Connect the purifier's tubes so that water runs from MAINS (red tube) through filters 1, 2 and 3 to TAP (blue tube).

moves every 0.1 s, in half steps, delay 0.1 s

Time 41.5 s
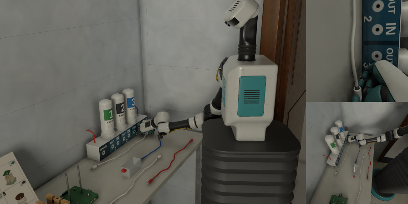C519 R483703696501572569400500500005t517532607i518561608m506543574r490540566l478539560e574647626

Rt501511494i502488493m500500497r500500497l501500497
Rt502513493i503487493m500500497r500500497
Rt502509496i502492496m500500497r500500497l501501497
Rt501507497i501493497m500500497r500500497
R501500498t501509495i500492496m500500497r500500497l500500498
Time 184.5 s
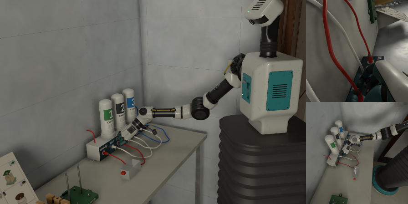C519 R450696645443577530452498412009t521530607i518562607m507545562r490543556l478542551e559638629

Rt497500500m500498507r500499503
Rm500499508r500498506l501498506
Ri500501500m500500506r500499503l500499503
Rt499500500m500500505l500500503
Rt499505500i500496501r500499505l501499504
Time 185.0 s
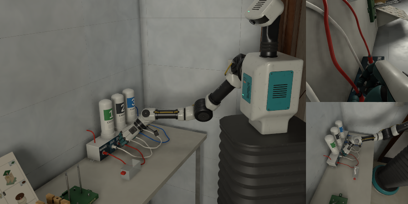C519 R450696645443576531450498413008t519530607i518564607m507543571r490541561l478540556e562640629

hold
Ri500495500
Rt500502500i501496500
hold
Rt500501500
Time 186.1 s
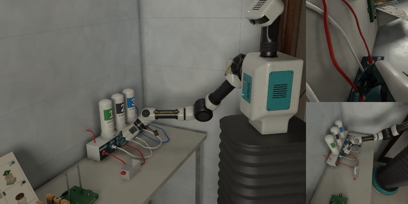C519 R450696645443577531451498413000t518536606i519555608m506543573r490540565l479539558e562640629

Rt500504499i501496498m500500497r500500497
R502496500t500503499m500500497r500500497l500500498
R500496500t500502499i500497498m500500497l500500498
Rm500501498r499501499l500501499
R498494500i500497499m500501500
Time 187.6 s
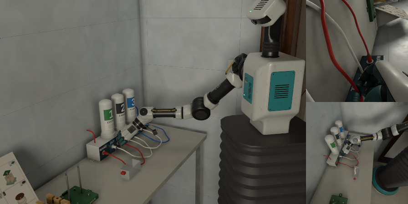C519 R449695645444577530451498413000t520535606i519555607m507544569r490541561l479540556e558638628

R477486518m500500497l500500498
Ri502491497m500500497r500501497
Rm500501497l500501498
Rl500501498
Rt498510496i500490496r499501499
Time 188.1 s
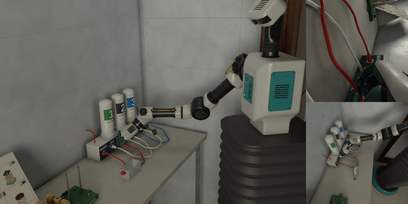C519 R448695646444577530451498413000t521536605i521555607m507544564r490542557l478541553e558637628

hold
Rt498508496i499491496r500501499
R488488511t498507497i499492497r500501499
R494492508
R499492504t499507497
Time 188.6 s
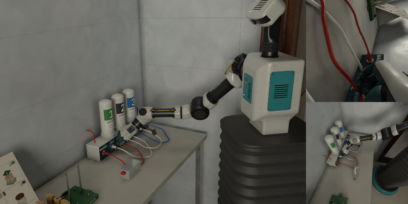C519 R448696646444577530451498413000t519536606i519556607m507545563r490543556l478542551e557637628

R502494501
R504496501t499506497i501493497
R508496498t499505498i501494498
Rt500503499i501495498
Rt500502499i501496498m500500501r500500501l501500501
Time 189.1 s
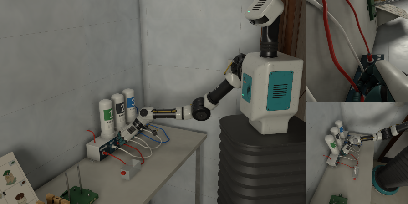C519 R449696646443576531450498413000t518537606i519556608m507545563r490543556l478542551e560639629

Rm500500503r500499502l501499502
R505496497t500501499i501497498m500499504r500499503l501499503
Rt500501500m500499504r500499504l500499503
Ri500497499r500500502
R504496499t500499500i500500499m500500503r500500502l501499502
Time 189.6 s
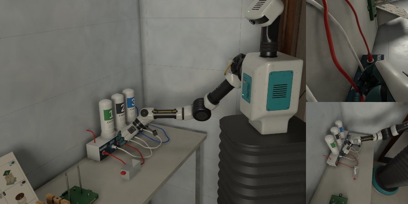C519 R449696646444576531450499413000t518536606i519556609m507544567r490542559l479541554e560639629

R502496500t500496500i499505499m500500505r500500502l501498503
Rt500494501i499508499m500500502r500501503l500499504
R501492498t500495501m500500502r500500502
R503482497t500497500m500500502r500500502l500500502
R505470497m500500503
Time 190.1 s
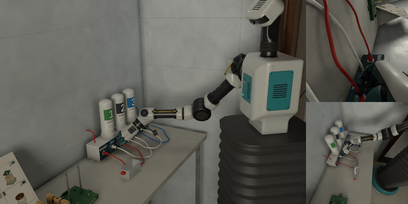C519 R449696646444577531450499413007t517531607i518563608m507543571r490542563l478539559e560639629

R511456493r500499501
R516448490r500499501
R518446488
R518454490r500499501
R513470493
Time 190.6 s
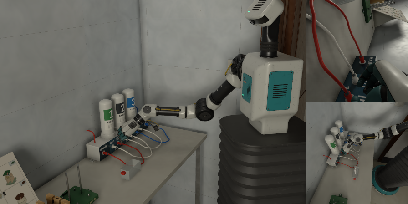C519 R451687644444576531450499413009t517530606i518564608m507543574r490541565l479539559e565641632

R507484496
hold
hold
hold
R514482491t499491501i499509500
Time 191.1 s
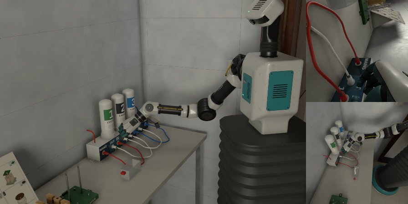C519 R452684644444576531450499413009t517530606i518564608m507543574r490540566l479539559e567641633

R531466483
R549448472
R560438468t500498499
R563432463
R563434463
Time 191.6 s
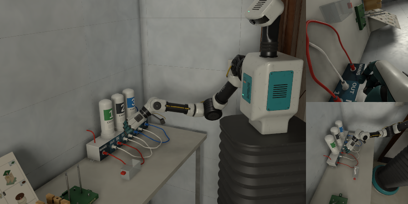C519 R461674639444576531450499413022t517521607i517573608m507543574r490540566l479539559e576643637

R558440466
R550448470
R538458477
R528468481
R516480488
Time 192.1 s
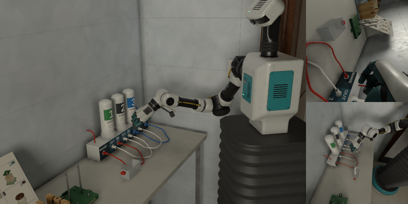C519 R473662632443576531450499413022t517522606i517573608m507543574r490540566l479539559e587641645

hold
hold
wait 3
R498498499
hold
hold
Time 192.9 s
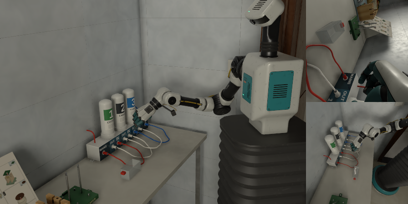C519 R474661631444576531450499413022t517522606i517573608m507543574r490540566l479539559e588640647

hold
hold
hold
hold
hold
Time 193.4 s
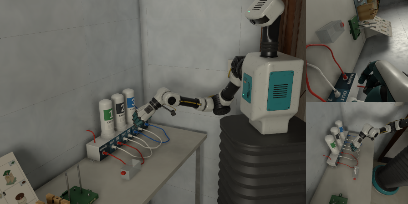C519 R474661631444576531450499413022t517522606i517573608m507543574r490540566l479539559e588640647

hold
hold
hold
hold
hold
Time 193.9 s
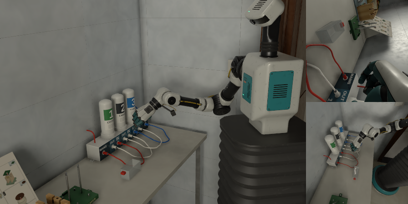C519 R474661631444576531450499413022t517522606i517573608m507543574r490540566l479539559e588640647

done
